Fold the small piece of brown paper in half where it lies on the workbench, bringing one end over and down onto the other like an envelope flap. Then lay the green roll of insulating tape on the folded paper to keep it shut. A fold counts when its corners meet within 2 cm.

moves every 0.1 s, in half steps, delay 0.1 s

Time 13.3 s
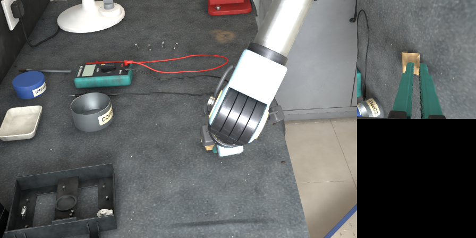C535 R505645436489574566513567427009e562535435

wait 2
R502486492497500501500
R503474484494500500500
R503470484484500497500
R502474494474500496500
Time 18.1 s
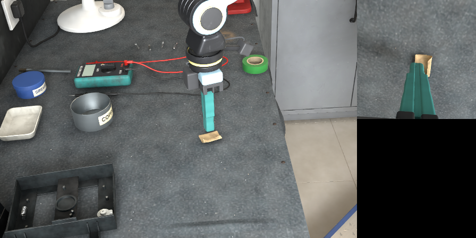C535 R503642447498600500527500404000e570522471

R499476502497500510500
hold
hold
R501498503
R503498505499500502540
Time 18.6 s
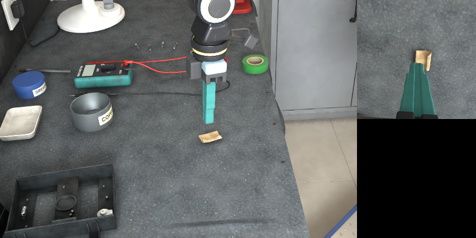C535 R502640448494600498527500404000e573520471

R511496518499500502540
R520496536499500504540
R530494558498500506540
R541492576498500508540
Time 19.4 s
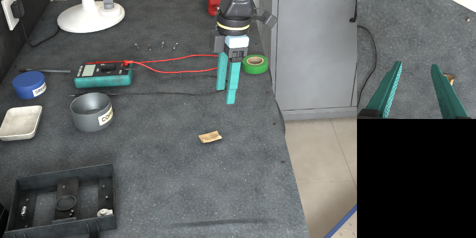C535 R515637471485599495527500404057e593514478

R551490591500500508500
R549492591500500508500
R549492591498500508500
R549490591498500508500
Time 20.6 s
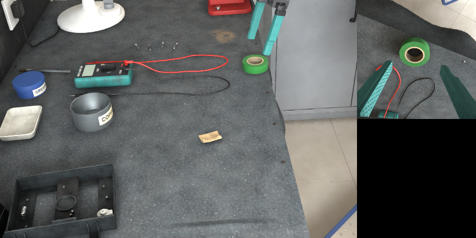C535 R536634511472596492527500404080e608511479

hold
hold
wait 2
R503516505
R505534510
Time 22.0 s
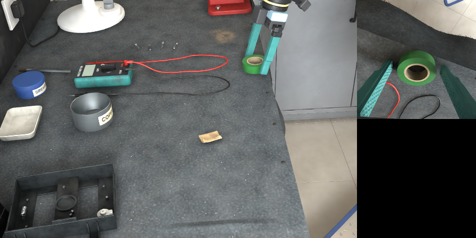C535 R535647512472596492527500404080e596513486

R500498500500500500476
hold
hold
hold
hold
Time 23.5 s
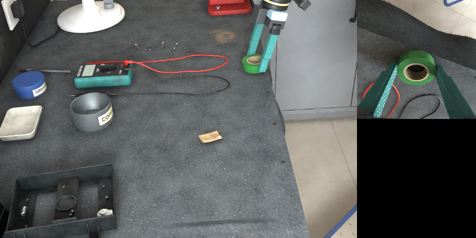C535 R534644512472596492527500404061e600513484

R472464441
R463480419
R456492406
R453498403
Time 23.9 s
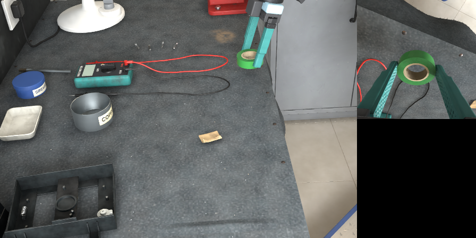C535 R528638498472596492527500404061e603512479

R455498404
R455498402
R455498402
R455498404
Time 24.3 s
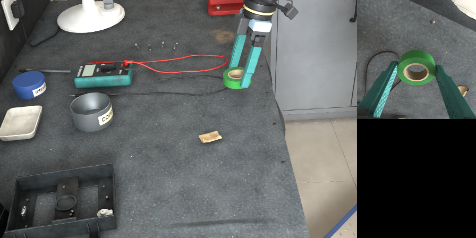C535 R518638477472596493527500404061e598513477

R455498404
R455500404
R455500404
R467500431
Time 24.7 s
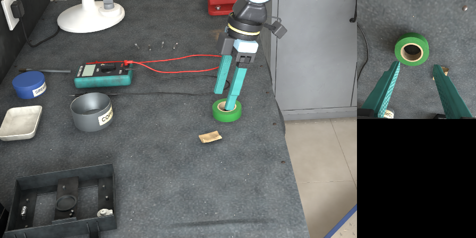C535 R509638457472596493527500404055e589514473

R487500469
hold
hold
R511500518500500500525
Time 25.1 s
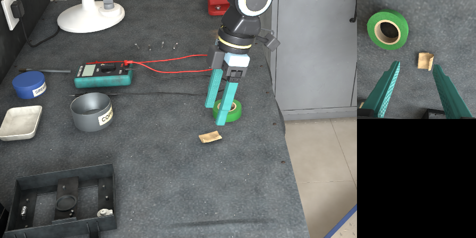C535 R506638450472596492527500404055e587515472

R524500537
R536500558
R540504567
R529518555
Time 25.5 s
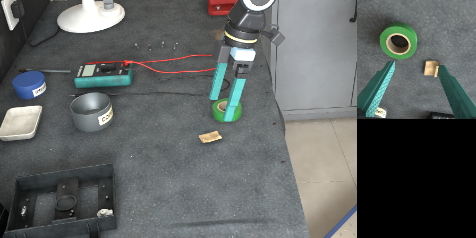C535 R511638459472596492527500404080e593514474

R514534536
R500538515
R495532503
R496518499500500500500
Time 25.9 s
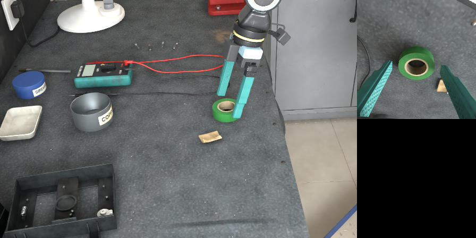C535 R513645465472596492527500404080e587515476

hold
hold
R500498500500500500472
hold
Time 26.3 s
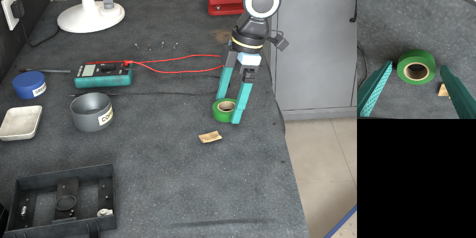C535 R513647465472596492527500404078e586515476

hold
hold
hold
hold
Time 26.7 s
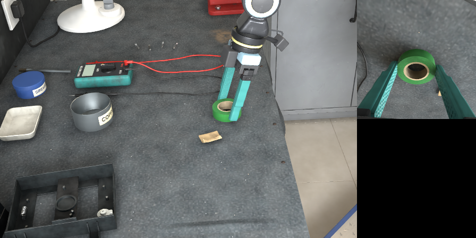C535 R513647465472596492527500404059e586515476

hold
R500498500500500500490
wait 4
R500482500
R499466497
R490462478
R479470454
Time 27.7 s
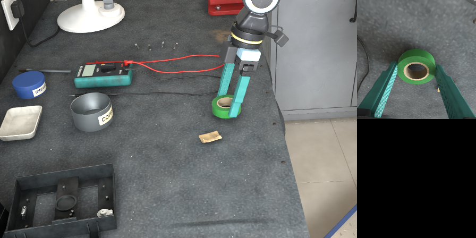C535 R513642465472596492527500404059e590514475

R467482433
R463494425
R465498430
R471500440
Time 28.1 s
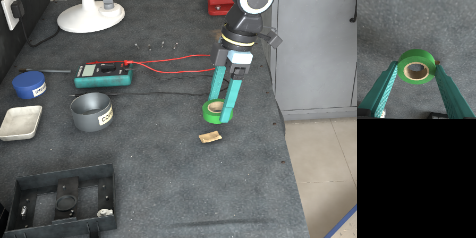C535 R506639450472596493527500404059e585516471

R482508463
R493516483
R497510495
R500504500
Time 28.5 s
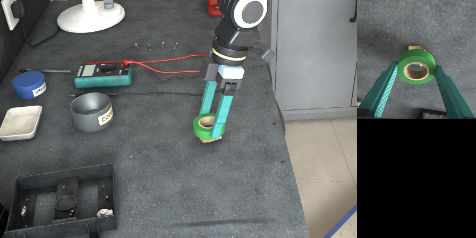C535 R502642443472596492527500404059e581517468

hold
hold
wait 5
R501508503
R501518504
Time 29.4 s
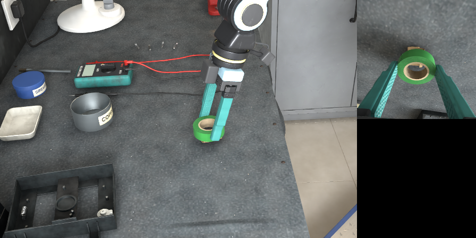C535 R502642444472596492527500404059e580517468

R501520504
R499518504
hold
R501504503
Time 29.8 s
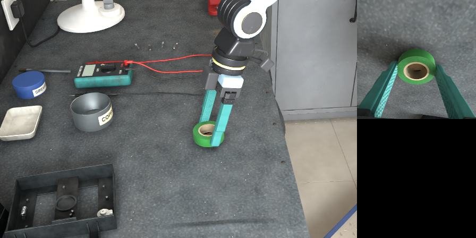C535 R502646444472596492527500404059e577518468

hold
hold
R500498500500500500520
hold
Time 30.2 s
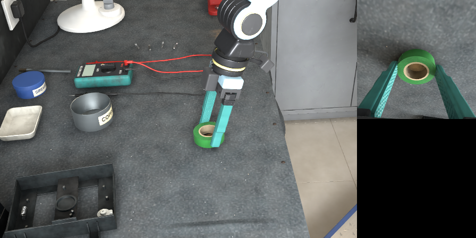C535 R502646444472596492527500404065e577518468

hold
hold
hold
hold
R504482501
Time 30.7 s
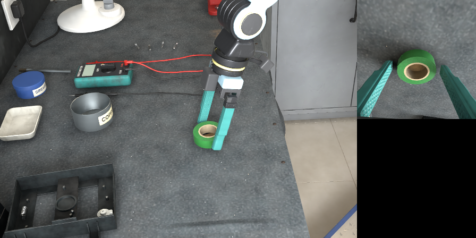C535 R502646444472596492527500404079e577518468

R510464503
R513444504
R515432505
R515430505
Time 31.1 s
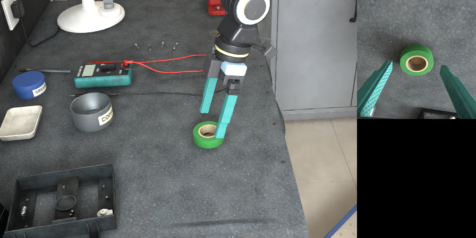C535 R504638445472596492527500404079e583516469

R515438505
R511452504
R508468502
R504484501
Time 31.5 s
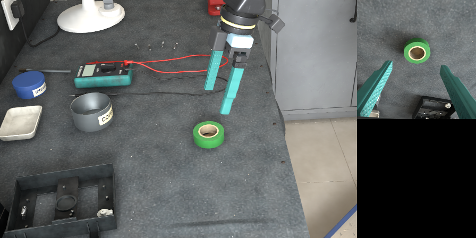C535 R507625446472596492527500404079e596513471

hold
hold
hold
hold
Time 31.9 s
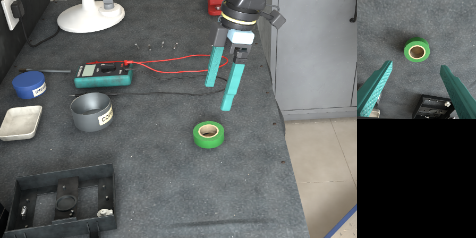C535 R507625446472596492527500404079e596513471

hold
hold
hold
hold
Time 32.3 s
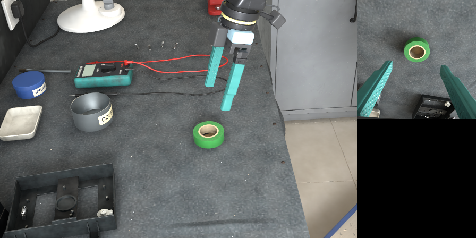C535 R507625446472596492527500404079e596513471

hold
hold
hold
hold
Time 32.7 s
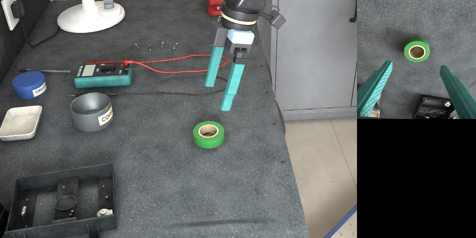C535 R507625446472596492527500404079e596513471

done
